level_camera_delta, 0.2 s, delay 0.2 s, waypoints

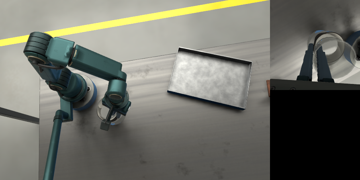R -138 716 129, -19 98 -10, -89 -12 44, 8. Camera 1678, -9 95 29, 100 10 0

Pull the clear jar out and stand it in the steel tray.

R500498500499501501512
